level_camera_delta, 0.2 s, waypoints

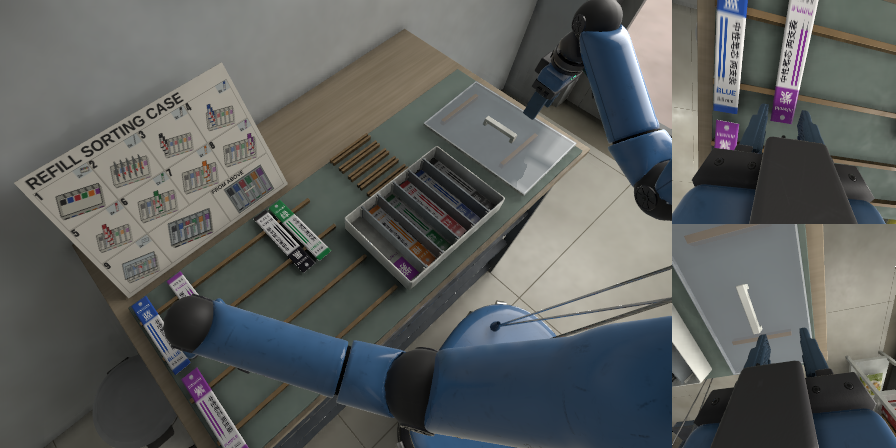R 419 721 689, -7 99 8, 76 0 65, 44. L -264 783 210, -18 96 20, 75 0 67, 44. Base. Camera 830, -4 87 48, 100 5 0

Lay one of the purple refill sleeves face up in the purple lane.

R500500500500500500500 L500512500500500500500 B500500500
